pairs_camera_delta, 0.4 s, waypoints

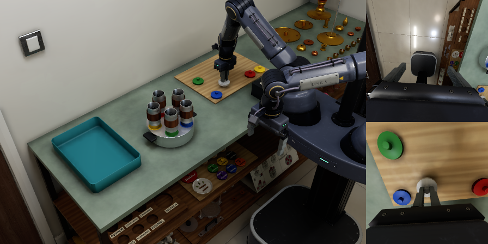R 209 -219 1998, 2 75 66, 77 -43 47, 14. L 262 61 1260, 2 75 66, -66 -48 57, 110. Base. Camera 2011, -2 -75 -66

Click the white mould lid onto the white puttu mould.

R: position x=-82 y=-3 z=-135 rotation rx=-0.1 ry=+0.1 rz=-0.1 grip=-14 | L: position x=+0 y=+0 z=+0 rotation rx=+0.0 ry=-0.1 rz=+0.1 | base forward=+0 left=+0 turn_left=+0.0
